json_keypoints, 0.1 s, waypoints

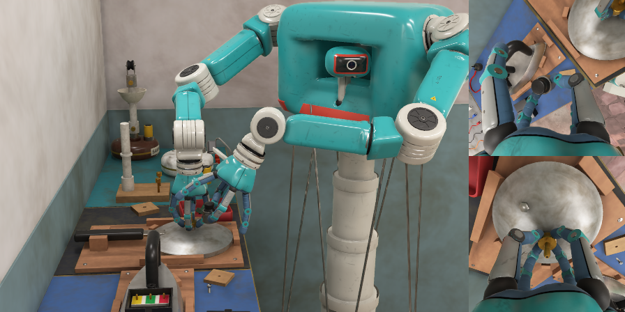R 515 -100 61, 0 -1 -100, 73 68 0, 20, tips 0 -16 122, 17 0 122, 0 18 123, -17 0 123. L 594 67 156, 41 -33 -85, -61 -79 2, 22, tips 0 16 123, 75 0 122, 0 -19 123, -75 0 122. Base. Camera 1342 927 617, -66 -70 -29, -73 69 0
{"right": {"points": [514.9, -99.1, 180.7, 500.7, -113.6, 60.7, 530.2, -86.4, 60.6], "thumb": [0.0, -15.9, 122.2], "index": [16.7, 0.0, 122.4], "middle": [0.0, 17.6, 122.6], "ring": [-16.9, 0.0, 122.6]}, "left": {"points": [544.5, 107.5, 257.5, 581.0, 50.9, 156.0, 606.4, 83.8, 155.4], "thumb": [0.0, 16.1, 123.0], "index": [75.3, 0.0, 122.0], "middle": [0.0, -18.9, 122.6], "ring": [-75.0, 0.0, 121.9]}, "base": [0.0, 0.0, 0.000]}

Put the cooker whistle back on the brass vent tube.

{"right": {"points": [514.2, -98.6, 180.2, 501.4, -100.1, 60.2, 526.7, -98.5, 60.1], "thumb": [0.0, 13.5, 99.4], "index": [-22.6, 0.0, 86.0], "middle": [0.0, -24.1, 85.2], "ring": [23.6, 0.0, 86.1]}, "left": {"points": [545.3, 107.9, 257.4, 586.0, 56.2, 156.1, 602.6, 77.6, 155.5], "thumb": [0.0, 2.5, 115.5], "index": [75.7, 0.0, 121.3], "middle": [0.0, -0.7, 113.4], "ring": [-75.0, 0.0, 121.8]}, "base": [-0.6, 0.0, -0.001]}
